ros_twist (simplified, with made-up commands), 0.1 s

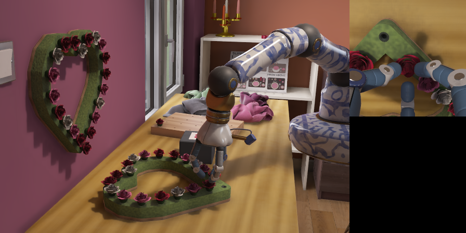R 442 519 82, 10 1 -100, 49 87 5, 20, tips 0 -18 146, 16 9 146, -16 9 145. Base. Camera 300 1563 529, 21 -94 -27, -97 -23 1

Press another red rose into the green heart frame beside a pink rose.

twist: {linear: {x: 0.000, y: 0.001, z: -0.058}, angular: {x: 0.00, y: 0.00, z: 0.00}}
gripper: {position: 0.015}
thumb: {thumb_x: 0.000, thumb_y: 0.000, thumb_z: 0.000}
index: {index_x: 0.000, index_y: 0.000, index_z: 0.000}
middle: {middle_x: 0.000, middle_y: 0.000, middle_z: 0.000}
cmd_vel: {linear: {x: 0.000, y: 0.000}, angular: {z: 0.00}}
